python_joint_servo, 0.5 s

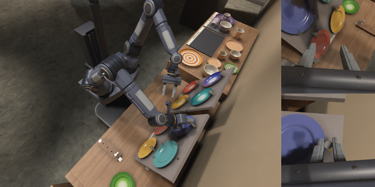R joints -27 43 -35 81 86 44 -5, 681 -49 439, 61 66 -43, 43 18 89, 17. L joints -31 21 -23 107 44 36 95, 496 35 411, 35 -62 -70, -87 -49 1, 50. Torso joints 569. Base. Camera 589 -441 1147, -27 43 -86, 78 62 6
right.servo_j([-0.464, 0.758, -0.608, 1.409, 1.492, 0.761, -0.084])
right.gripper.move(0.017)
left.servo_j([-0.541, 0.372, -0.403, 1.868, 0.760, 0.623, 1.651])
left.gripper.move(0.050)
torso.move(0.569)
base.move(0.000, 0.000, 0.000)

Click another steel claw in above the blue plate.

right.servo_j([-0.465, 0.784, -0.628, 1.382, 1.509, 0.777, -0.079])
right.gripper.move(0.000)
left.servo_j([-0.541, 0.373, -0.403, 1.867, 0.761, 0.623, 1.650])
